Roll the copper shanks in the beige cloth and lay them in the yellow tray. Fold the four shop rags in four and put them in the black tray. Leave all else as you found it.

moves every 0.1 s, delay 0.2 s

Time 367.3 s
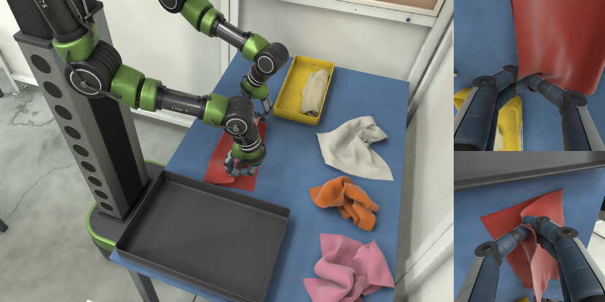C549 R507706411470593519413465535000t500494646i512500646m488505647e427622419 L528707467518598493411520541000t500503642i512495645m488494645e466621512

R505509498 L505508498501500502500
hold
hold
hold
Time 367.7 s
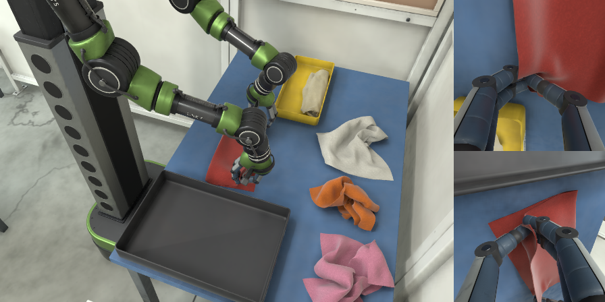C549 R510712409465591521415459534000t500494646i512500646m488505647e437619417 L531712466514599495410515541000t500503642i512495645m488494645e474619507

hold
R501500500 L499501501
R502502500 L498502501
R505503499500500499500 L497504502
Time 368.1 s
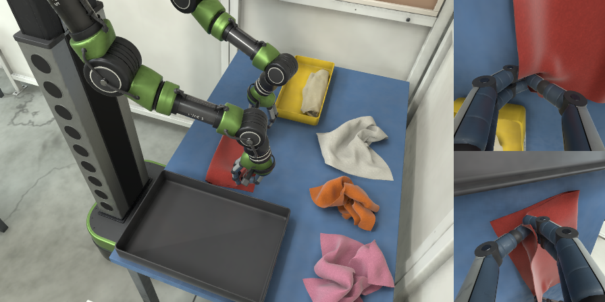C549 R510712409465591521415459534000t500494646i512500646m488505647e437619417 L531712466514599495410515541000t500503642i512495645m488494646e475618506

R506504499500500498500 L496505502
R507504498 L495506502
R506505498499500498500 L494506502
R506504499499500498500 L495505502
